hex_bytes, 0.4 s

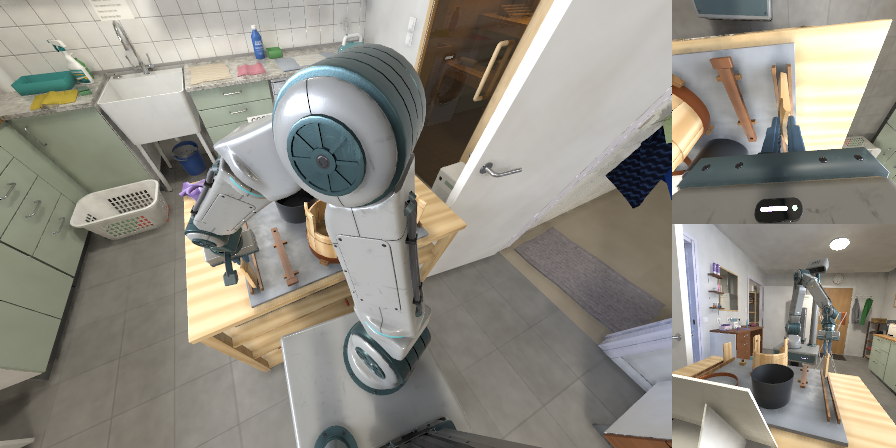R -258 541 314, -11 97 23, -91 -1 -41, 9. Base. Head -18 51. Camera 1548, 0 78 63, 100 0 0

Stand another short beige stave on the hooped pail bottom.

7DA7F675E800800800FFF800800800800800
